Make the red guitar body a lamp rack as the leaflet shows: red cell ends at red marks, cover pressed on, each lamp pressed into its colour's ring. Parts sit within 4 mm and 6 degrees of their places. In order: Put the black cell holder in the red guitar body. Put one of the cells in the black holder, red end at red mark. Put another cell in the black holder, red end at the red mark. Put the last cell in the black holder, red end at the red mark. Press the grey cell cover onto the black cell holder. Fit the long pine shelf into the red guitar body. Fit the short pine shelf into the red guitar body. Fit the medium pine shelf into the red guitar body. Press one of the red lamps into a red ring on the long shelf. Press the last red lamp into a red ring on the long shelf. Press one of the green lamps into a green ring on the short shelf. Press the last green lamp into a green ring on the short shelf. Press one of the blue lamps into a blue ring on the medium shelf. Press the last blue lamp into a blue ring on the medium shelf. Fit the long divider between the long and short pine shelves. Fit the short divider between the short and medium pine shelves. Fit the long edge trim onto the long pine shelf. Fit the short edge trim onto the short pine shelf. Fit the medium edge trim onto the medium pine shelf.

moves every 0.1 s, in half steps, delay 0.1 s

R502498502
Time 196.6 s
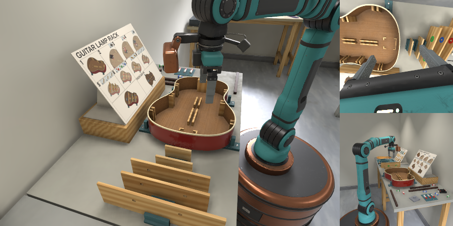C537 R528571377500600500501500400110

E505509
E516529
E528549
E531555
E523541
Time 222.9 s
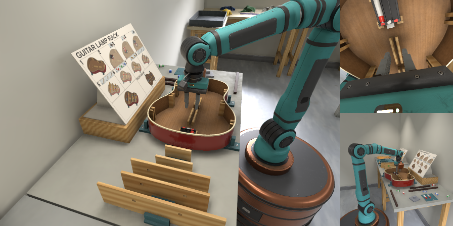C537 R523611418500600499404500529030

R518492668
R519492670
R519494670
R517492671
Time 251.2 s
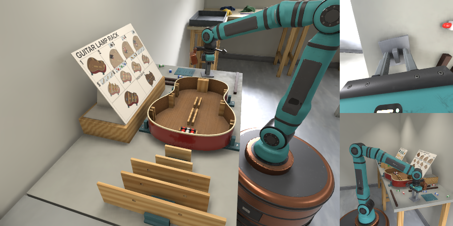C537 R559631535500600500499500400034

hold
R502496498500500500500
hold
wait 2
R500472498
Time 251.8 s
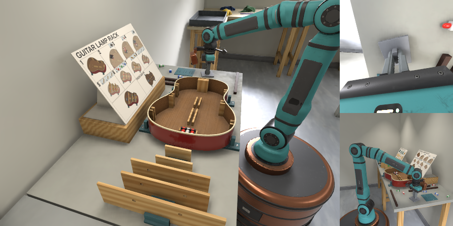C537 R559631534500600500499500400011

R500442498
R500400496500502500500
R500380486500506500500
R489382454500516500500
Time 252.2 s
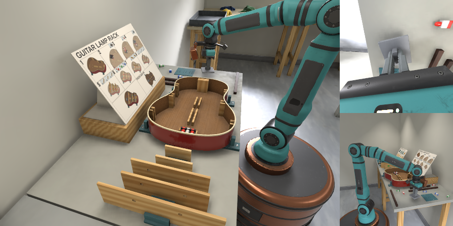C537 R559621534500600500498500400011

R478404416500530500500
R465438377500544500500
R459466353498554500500
R454484337498558500500
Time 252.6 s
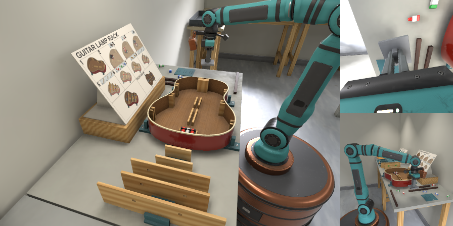C537 R554606521500600501480501402011

R453492332498560500500
R451492331498562501500
R452492331498562501500
R453492332498562501500
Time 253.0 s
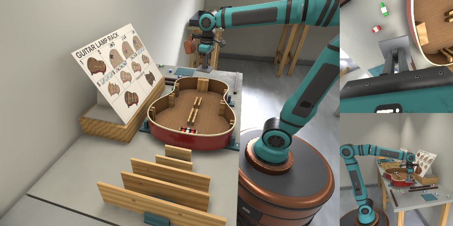C537 R546604493501600501448501415011

R454494331498562501500
R453494332497562503500
R453492331497562503500
R451492332496562502500
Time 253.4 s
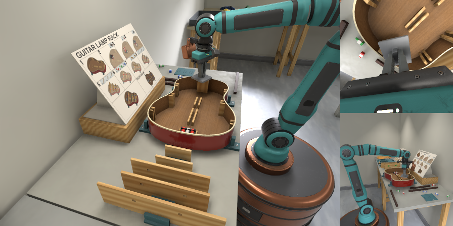C537 R538603465500600501421501439011

R451492330497562500500
R451494330497562501500
R451494330498562499500
R452494332497562501500
